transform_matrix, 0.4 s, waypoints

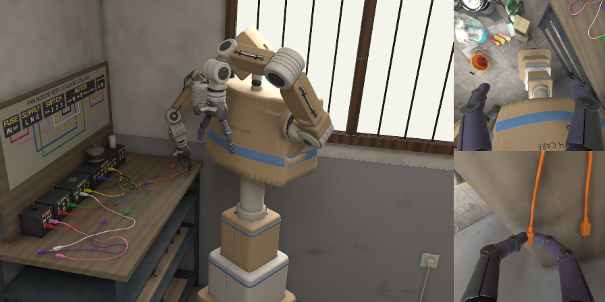R -107 -552 29, -29 -3 -96, 8 -100 1, 5, tips 0 -9 145, 0 12 146. L 275 69 452, 0 0 -100, 0 -100 0, 126, tips 0 75 146, 0 -74 147. Base. Camera 1180 1051 981, -64 -66 -38, -72 69 3
right matrix: 0.953 0.079 -0.293 -0.107 0.073 -0.997 -0.033 -0.552 -0.295 0.011 -0.956 0.029; gripper: 0.005; thumb: 0.000 -0.009 0.145; index: 0.000 0.012 0.146
left matrix: 1.000 0.001 -0.003 0.275 0.001 -1.000 0.002 0.069 -0.003 -0.002 -1.000 0.452; gripper: 0.126; thumb: 0.000 0.075 0.146; index: 0.000 -0.074 0.147
base: 0.000 0.000 0.000

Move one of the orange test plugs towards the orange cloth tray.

right matrix: 0.953 0.081 -0.291 -0.108 0.075 -0.997 -0.033 -0.549 -0.292 0.009 -0.956 0.013; gripper: 0.000; thumb: 0.000 0.016 0.130; index: 0.000 -0.027 0.119
left matrix: 1.000 0.001 -0.002 0.275 0.001 -1.000 0.002 0.070 -0.002 -0.002 -1.000 0.452
